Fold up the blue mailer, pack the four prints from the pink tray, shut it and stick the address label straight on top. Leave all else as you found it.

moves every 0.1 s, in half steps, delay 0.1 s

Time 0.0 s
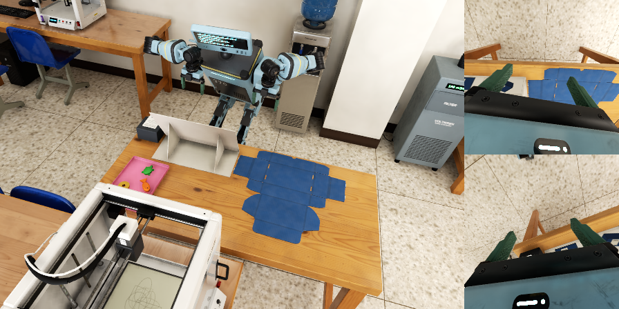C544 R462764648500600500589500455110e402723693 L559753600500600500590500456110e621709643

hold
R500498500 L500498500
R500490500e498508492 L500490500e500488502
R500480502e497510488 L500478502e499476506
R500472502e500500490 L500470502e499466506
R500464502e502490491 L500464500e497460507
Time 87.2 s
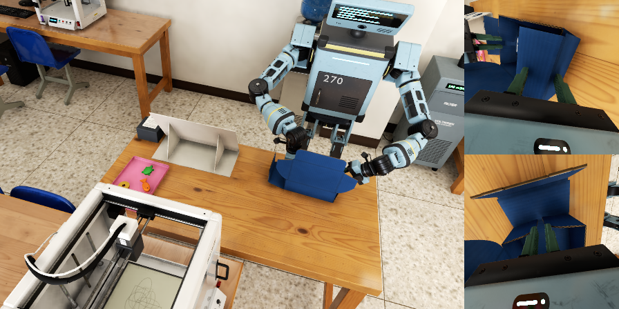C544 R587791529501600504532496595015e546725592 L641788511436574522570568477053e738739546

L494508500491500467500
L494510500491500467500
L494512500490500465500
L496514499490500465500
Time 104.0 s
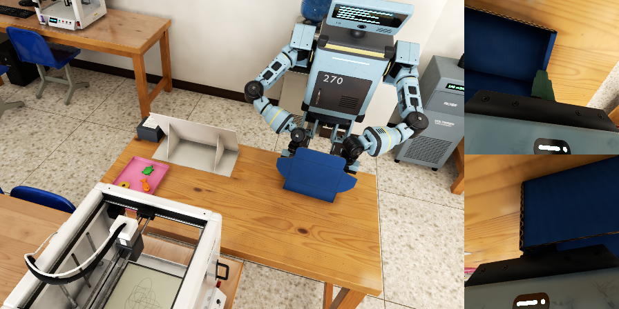C544 R588804526484586451595499468011e542734602 L643789510499600500595501468000e715723536

R495496505508500500500
R495470505523500493500
R497450497528502490500
R501446496532502489500
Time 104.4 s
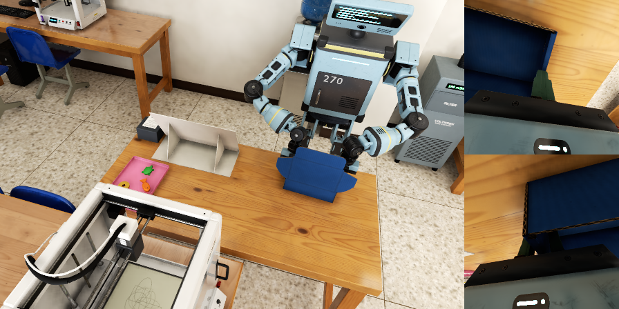C544 R588800528487592462595500468025e541729599 L643789510500600500595500468000e715723536

R504458501536500488500e508462471
R502464501538500487500
R502468501538500487500
R503470503534500488476
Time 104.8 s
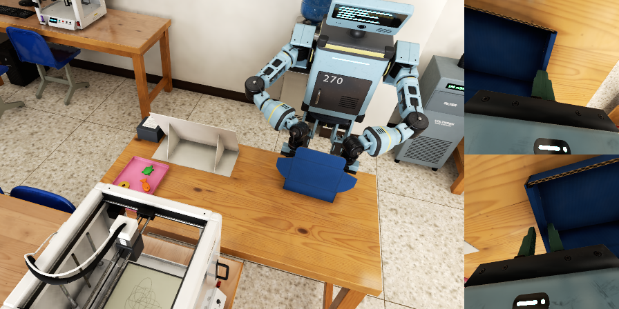C544 R588790528495599487595500467025e544722593 L643789510499600500595500468000e715723536

R502478501523500492500
R500492500
R500510500
R500524500
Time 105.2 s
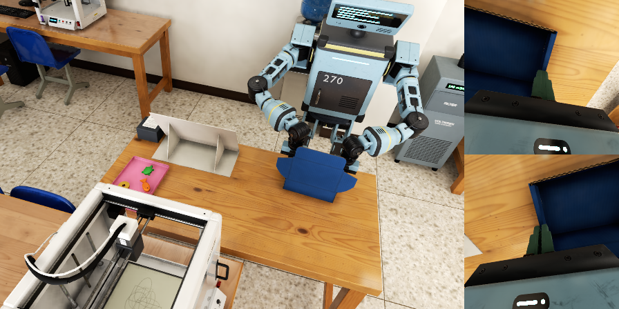C544 R588786528500600500595500468000e545721591 L643789510499600500595500468000e715723536

R500534500
R500534500
R498534501
hold
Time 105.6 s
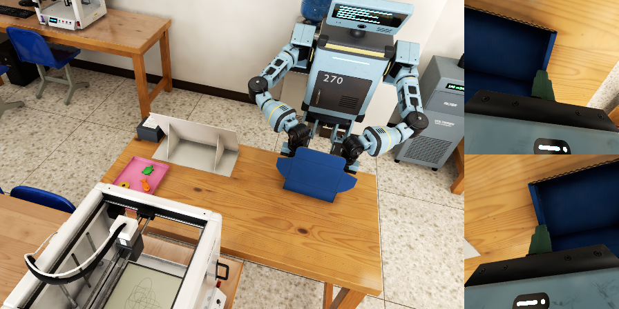C544 R589788528500600499595499468000e546722591 L643789510499600499595501468000e715723537

hold
R498532501
R498526501
R498522499
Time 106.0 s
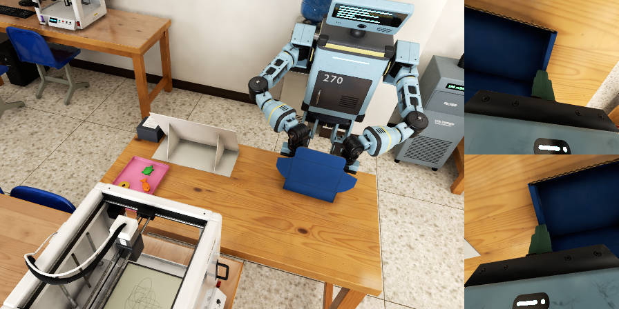C544 R589788528500600500595500468000e546722591 L643789510499600499595501468000e715723537

R498520499
hold
hold
R491472507500500500510 L510470507501498498510e516480491
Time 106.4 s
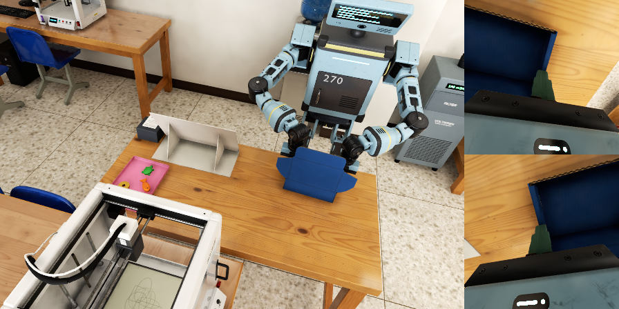C544 R589788528500600500595500468000e546722591 L643789510499600499595501468000e715723536

R482426516498498501526 L519424517499498498526e535460486
R463400529494498502500 L533392530496498501500e557450488
R445410547494498502535 L549400548494498502534e569456495
R433426557496496501500 L558416556494496502500e572464498
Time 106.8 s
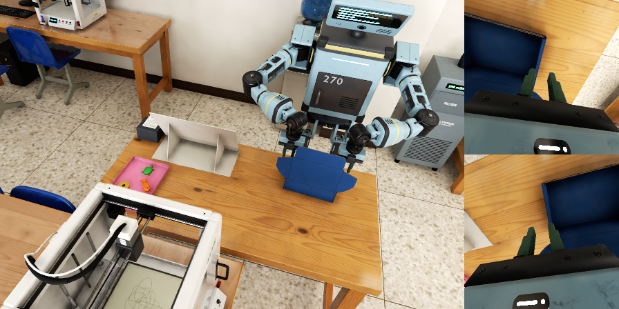C544 R581771534499600497595500469040e536714598 L650771516499600497595500469040e726715534

R427426552494496502530 L558416556494496502530
R427426550494496502500 L557416554496496501500
R435432548496496501500e457458568 L554422551496496501500
R459460532498498501500 L535452534
